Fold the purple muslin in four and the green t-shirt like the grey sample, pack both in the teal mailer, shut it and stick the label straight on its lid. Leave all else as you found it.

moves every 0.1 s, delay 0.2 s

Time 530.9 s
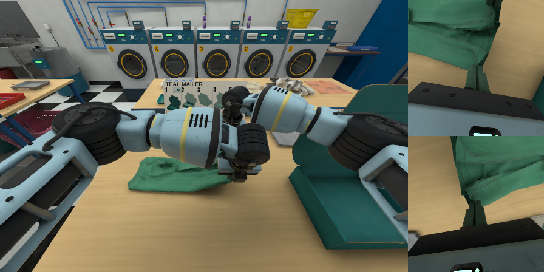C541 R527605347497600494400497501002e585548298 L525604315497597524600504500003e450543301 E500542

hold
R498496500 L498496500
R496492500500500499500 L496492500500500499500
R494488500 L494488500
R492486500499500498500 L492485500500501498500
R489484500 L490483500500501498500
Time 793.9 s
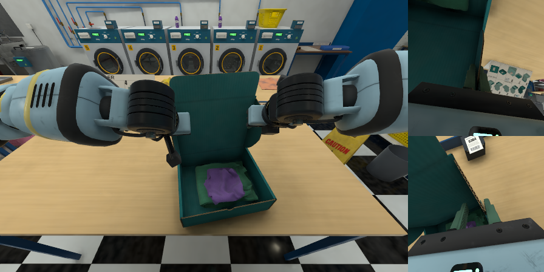C541 R548571342504576564600500494032e615517277 L478570333495577564400500492006e404531293 E500542

hold
R500500500500500500495
hold
R500500500500500500495
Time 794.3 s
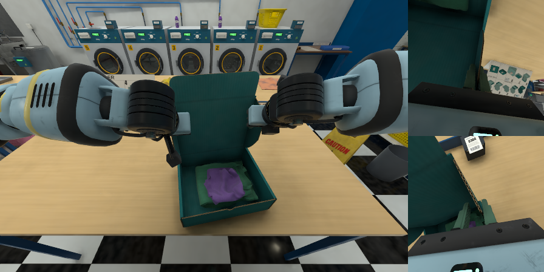C541 R548571342504577564600500494022e615517277 L478570333495577564400500492006e404531293 E500542

hold
R500500500500500500495
hold
R500500500500500500497
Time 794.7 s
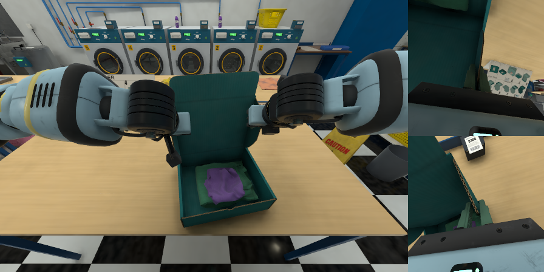C541 R548571342504577564600500494012e615517277 L478570333495577564400500492006e404531293 E500542

hold
R500500500500500501497
hold
R501500500500501500497
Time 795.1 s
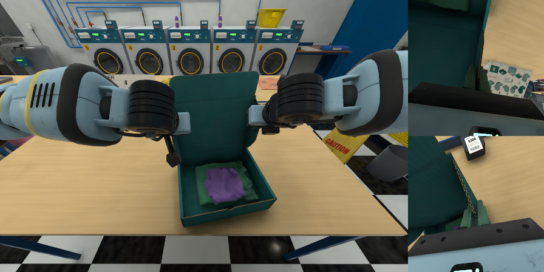C541 R548571342504577564600500494004e615517277 L478570333495577564400500492006e404531293 E500542

L499500500500500501500
L499501500
R501500501500500500505
hold
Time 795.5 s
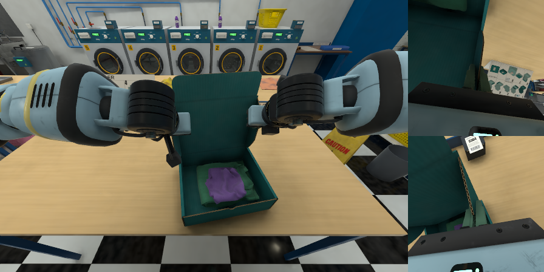C541 R548571342504576564600500494003e615517277 L478570333495577564400500493007e405531293 E500542

R501500500500501501500
hold
hold
R500499500500502501500 L502500500500500500511
R499499500500503501500 L505499500500501500524
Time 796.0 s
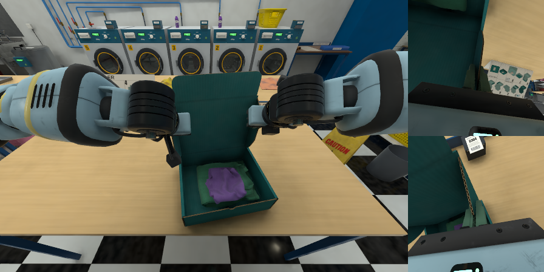C541 R548571342504576564600500495003e615517277 L478570333495577564400500493007e404531293 E500542

R497499499500503501500e495495502 L508499500500502500500
R496499499500503501500 L508499501500502501500
R495500497500502501500 L506500502500502500500
R494501496500502501500 L503501502500502500500
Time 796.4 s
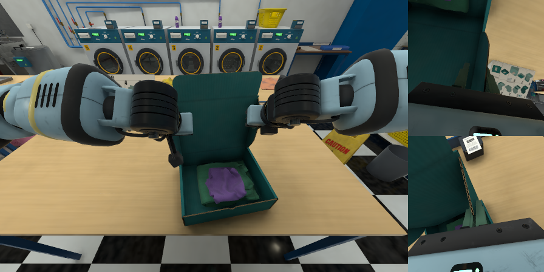C541 R547571342506576564600500491003e614516278 L480570333497577564400500495031e406531294 E500542

R493500496500502501500 L502500503
R492499496500503501500 L503499503
R492499495500503501500 L504499503
R492500495 L504500503
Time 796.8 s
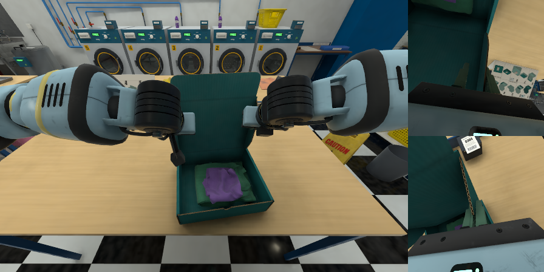C541 R545571341509576564599499487003e611515280 L482570335497577564400500496032e407531294 E500542

R494500497 L503500502
hold
R497499499500499502500
hold
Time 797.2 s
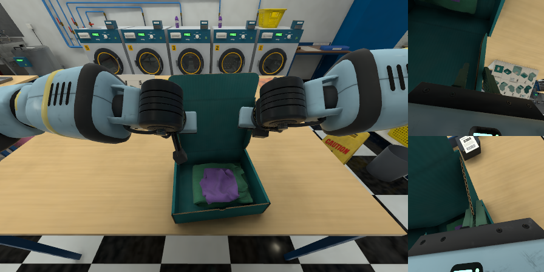C541 R543571340511576564599499484003e609515281 L482570336497577564400499496032e408531295 E500542

hold
hold
R496500499 L505499500500502499500
R493500498499498502500 L508499501500503499503
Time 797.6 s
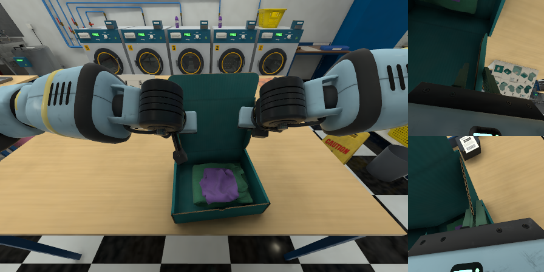C541 R543571340511576564599499483003e609515282 L482570336497577564400499496032e408531295 E500542

R492500497 L509499501
R493500497500499502500 L508499501
R494500498500500502500 L508500502
R495500498 L507500502
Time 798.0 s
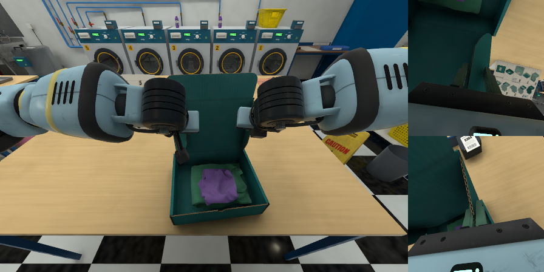C541 R542571339511577563599500484003e608514282 L485570336498577564400500498036e409531295 E500542

R495500498499500502500 L506500502
R495500498 L505500501
L503500501
hold
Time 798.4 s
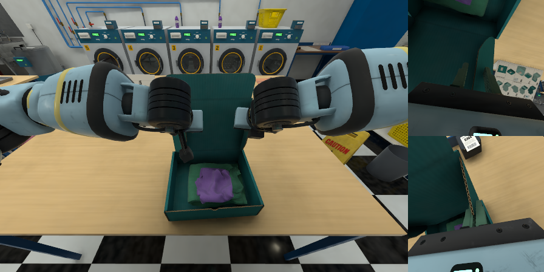C541 R540571339512577563598500482003e606514283 L487570337499577564400500498035e411531296 E500542

R498500500500500502500
hold
hold
hold
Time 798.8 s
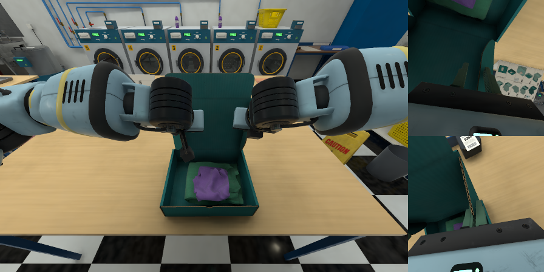C541 R540571338512577563598500482003e605514283 L487570337499577564400500498035e411531296 E500542

hold
R499500499500499502490 L495500499501500500507
L489499497501501500517e488497495
R499500500e502499498 L484499495500502500500e482497492
R499500500500500502513 L482497494500502500507
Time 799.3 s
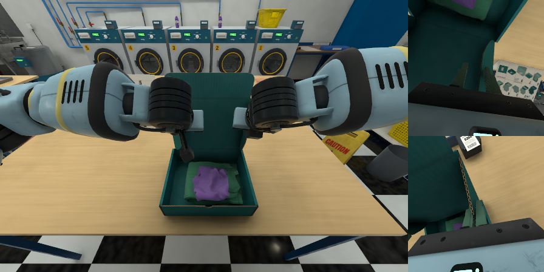C541 R540571338512577563598500482003e605514283 L487570337499576564400500498042e411531296 E500542

L481496494500503500500
R500500500499500501528 L482497494500504500500
R500497498500499500500 L484495493500505500500
R500494496500498500524 L486493492500505500500
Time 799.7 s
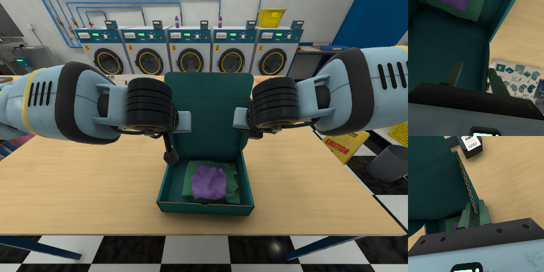C541 R539571338511577563598501482022e606514283 L478569334502576565400500502059e400531291 E500542

R500490491500497500500 L490490491500505500500
R500486487500496500500 L494487490499505500500
R501480483500495500500 L496485488499504500500
R501477481500495500500 L496485487500504500500
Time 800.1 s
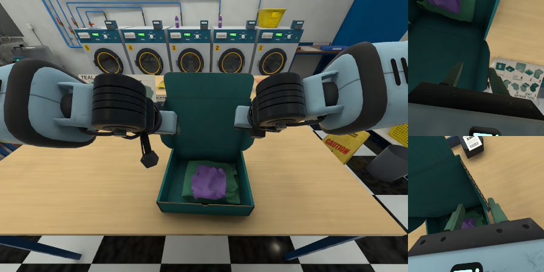C541 R539569336509577563599501485054e607513282 L473566331506576565400500509059e394530287 E500542

R500485487 L497491492
hold
R500500501
hold
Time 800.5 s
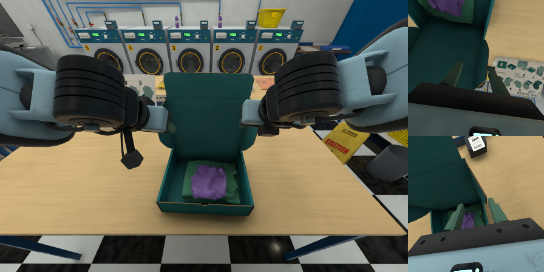C541 R539561330505577564600501491054e611509278 L471560326510576564401500515059e390528285 E500542

hold
hold
L500499500
R500500500
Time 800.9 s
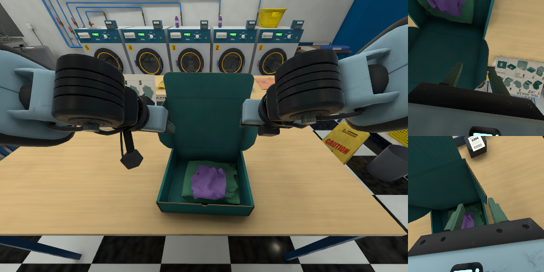C541 R539561330505577564600501491054e611509277 L471561326510576564401500515059e390528284 E500542

hold
hold
R500497497500499500500 L500497497500501500500
R500495495500498500500 L500495494500502500500
R500494494500498500500 L500493493500503500500
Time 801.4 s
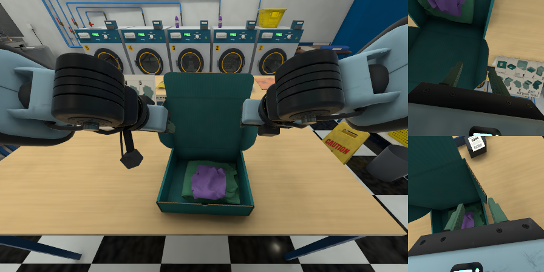C541 R539560329505577564600501491054e611509277 L471560326510576564401500515059e390528284 E500542

R499495494500498500500 L499494493500503500500e495493494
R499494494500498500500e502493494 L498493493500503500500e494494493
R500493493500497500500e502495494 L498493493499504500500
R499492493500497500500e503496495 L497492493500504500500
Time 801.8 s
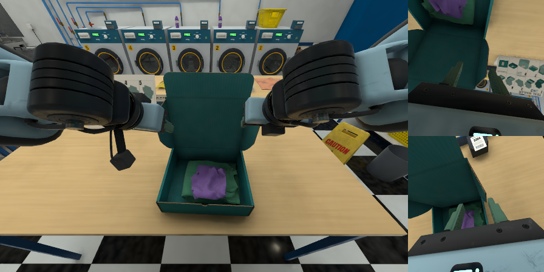C541 R539558327503577564600501494054e612508276 L471557323512576564402500519059e389526283 E500542

R499493494500497499500 L497493494500504500500
R499491494500497499500 L496493494500504500500
R499490495500496500500 L495494494499505500500
R498488497499495499500 L494495496500506500500
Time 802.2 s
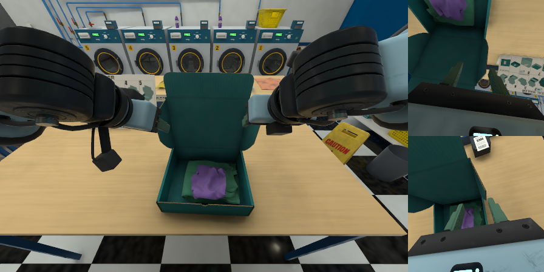C541 R539555324501577564600500499054e613506273 L470554321516576563403500525059e386525280 E500542

R498488498499494497500e501501499 L493496498500507500500
R497486499498492494500e499503503 L490498500500510500500
R496485500497489492500e496500503 L486499502500514500500
R493482500498488491500 L480499504500516500500
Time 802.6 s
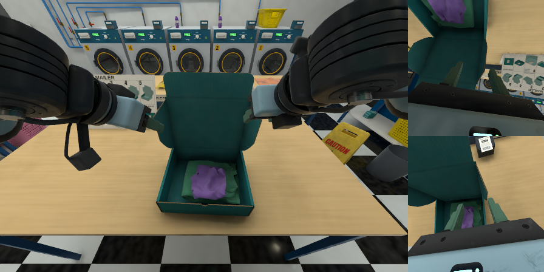C541 R538549322498577563600497507054e614505272 L467552319522576561406500534059e381526276 E500542

R492481500498488490500 L475501506499517500500
R491480501497487490500 L472500508500518500500
R489480502497487490500e486493506 L471500510500519500500
R489481502497487490500e485498510 L473500511500519500500
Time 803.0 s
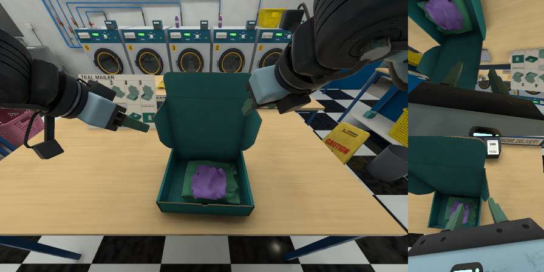C541 R535540323498581559594483528054e610502273 L456552321538577552419500559059e369533263 E500542

R489482502497486489500e484497509 L477500511500519500500
R489484502497486489500 L485501511500519499500
R490486502497487489500 L493500511500518499500
R491489503497486490500 L498500512501516498500
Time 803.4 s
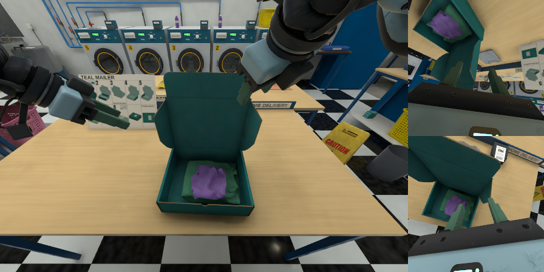C541 R530532323499584554583470548054e603500276 L447552326551576539439501579059e365537257 E500542

R492491505497484491500 L501501512501514497497
R492492508498484491500 L501502512501512497500
R492493509498485491500 L501501512502512497500
R492494510498485492500 L501501512501511497500
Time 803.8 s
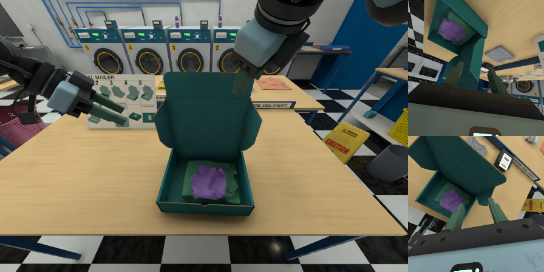C541 R526528326500586550565462566054e598499278 L446552331562574528458501591056e367540261 E500542

R492494512498485492500 L501501512501511497497e507501511
R493495513498487492500 L501502512501510497500
R494496512498488493500 L501502512501510497500
R494496512498488494500 L501503511501509497500
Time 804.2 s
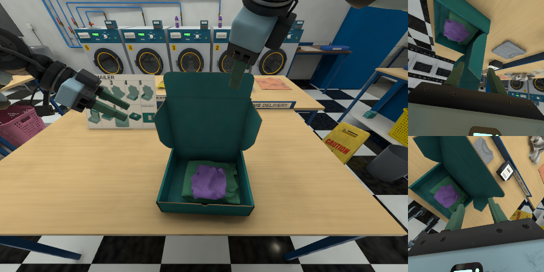C541 R523526330500588547546458578054e594499280 L447552336568571519472501596053e369541265 E500542

R495497512498489494500 L501502510501508497500
R495498512499490494500 L501502509501507498500
R495498511499491495500 L501502509501507498497
R496498510499492496500 L501501508500507498500
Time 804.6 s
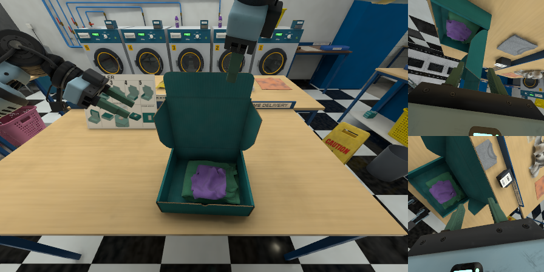C541 R521524335501590544528458586054e588499283 L447553340573567511485501599053e373542270 E500542

R497499510499493496500 L500501508500506499500
R497500509499493496500 L500501507501505499500
R497500508499494496500 L500502507501505499500
R497499508499494497500 L500502507500504499500
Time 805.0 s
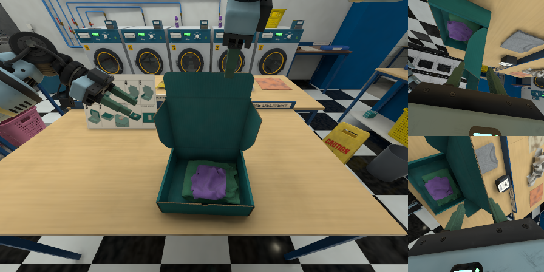C541 R519523340501591542514458590054e584499285 L447553344575566504494501600050e377543275 E500542

R497499508499494497500 L501501506500504499500
hold
L500501501
R501500500 L500500500500500500500
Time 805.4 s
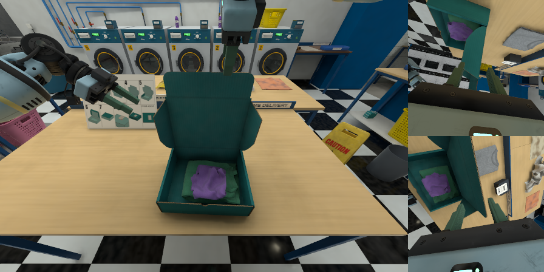C541 R518523343502591541504459591054e580500286 L447554347576564499501500600050e381544278 E500542

L500500500
hold
hold
R499500500
R499500501 L499500501
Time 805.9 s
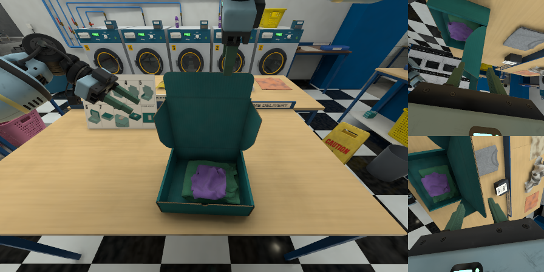C541 R518523343502591541504459591054e580500286 L447554347577564499501500600050e381544279 E500542

hold
hold
hold
hold
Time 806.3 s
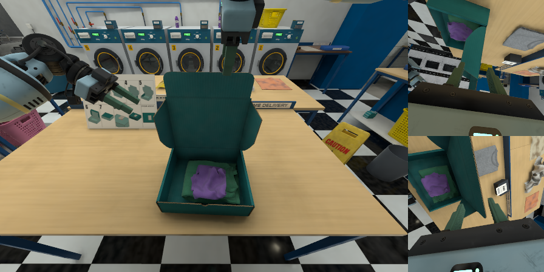C541 R518523343502591541504459591054e579500286 L447554347577564499501500600050e381544279 E500542

R501509503501500500500
R501518507501500500494
R501524510
R500525511500500500490e503509505
R500525511
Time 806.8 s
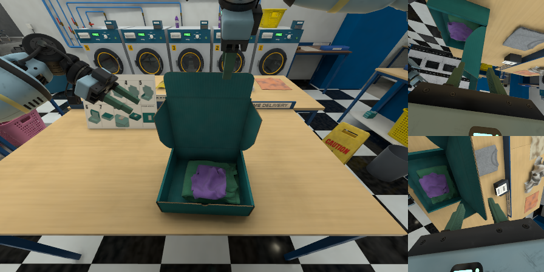C541 R518528345502591542504458591048e581503288 L447554347576564499501500600050e381544279 E500542

R500521508501500500490 L500501500
R500516503
R500509499502500500488
R500505496504500500500
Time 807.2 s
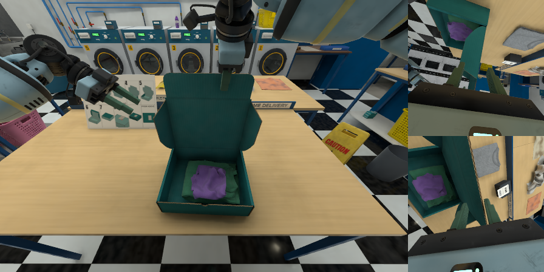C541 R518538349502591542504458591034e582506289 L447555347577564499501500600050e381544279 E500542

R500504494506500500490
R500503493508500500500
R500504493509500500493
R500505495511499500500
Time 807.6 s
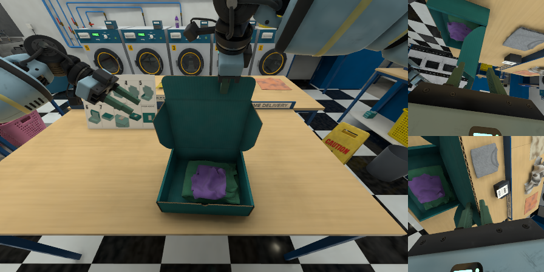C541 R518541347503588548504452587014e585507289 L447555347577564499501500600050e381544279 E500542

R500505496514500499500
R500506497516500499500
R501507497518500499500
R501507498519500499496
